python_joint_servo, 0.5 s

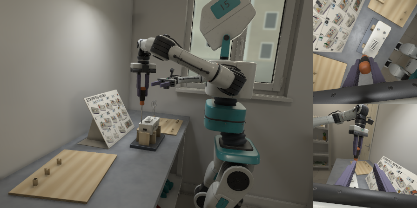R joints 29 83 -38 105 -7 54 -96, 453 -226 329, 30 95 -6, 95 -30 1, 55. L joints 113 14 -97 79 -67 92 8, 478 33 301, -1 -2 -100, -83 -56 2, 29. Torso joints 373. Base. Camera 167 1175 486, 19 -96 -20, -98 -21 6
right.servo_j([0.504, 1.455, -0.660, 1.825, -0.120, 0.934, -1.684])
right.gripper.move(0.055)
left.servo_j([1.974, 0.251, -1.695, 1.381, -1.169, 1.609, 0.140])
left.gripper.move(0.029)
torso.move(0.373)
base.move(0.000, 0.000, 0.000)

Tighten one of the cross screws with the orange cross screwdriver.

right.servo_j([0.507, 1.454, -0.659, 1.824, -0.123, 0.935, -1.680])
left.servo_j([1.896, 0.237, -1.595, 1.357, -1.248, 1.688, -1.004])
left.gripper.move(0.000)
